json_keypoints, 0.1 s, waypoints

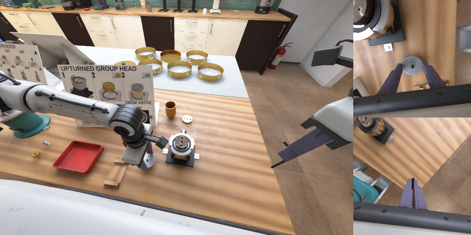R 304 -229 244, 1 0 -100, 50 -86 1, 4. L 299 162 33, -1 1 -100, -100 -1 1, 58. Base. Head 10 50. Camera 146 14 514, 63 11 -77, 17 -98 0
{"right": {"points": [302.9, -228.5, 363.6, 297.5, -218.5, 243.5, 309.7, -239.4, 243.6]}, "left": {"points": [299.6, 161.0, 153.5, 259.7, 161.3, 33.8, 337.5, 161.9, 33.1]}, "base": [0.0, 0.0, 0.000], "head": [0.174, 0.874]}

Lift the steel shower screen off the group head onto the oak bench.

{"right": {"points": [303.2, -228.8, 363.4, 298.3, -220.4, 243.4, 308.5, -237.6, 243.4]}, "left": {"points": [299.0, 160.8, 137.5, 264.5, 160.8, 17.6, 332.7, 162.4, 17.4]}, "base": [0.2, 0.5, 0.000], "head": [0.173, 0.872]}
